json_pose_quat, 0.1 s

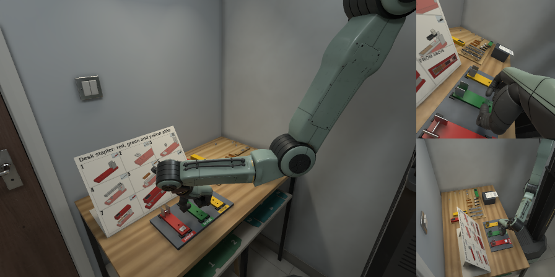R 449 254 838, 19 1 -98, -4 -100 -2, 11, tips 22 35 129, 23 78 131, 8 52 89, -13 48 80. Base. Camera -31 630 1383, 66 -63 -41, -70 -71 -2
{"arm": {"position": [0.449, 0.254, 0.838], "rotation": [0.008, -0.995, 0.023, -0.096], "gripper": 0.011, "thumb": [0.022, 0.035, 0.129], "index": [0.023, 0.078, 0.131], "middle": [0.008, 0.052, 0.089], "ring": [-0.013, 0.048, 0.080]}, "base": [0.000, 0.000, 0.000]}

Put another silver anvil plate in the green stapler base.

{"arm": {"position": [0.471, 0.196, 0.843], "rotation": [0.005, -0.995, 0.023, -0.101], "middle": [0.007, 0.052, 0.089], "ring": [-0.013, 0.049, 0.079]}}
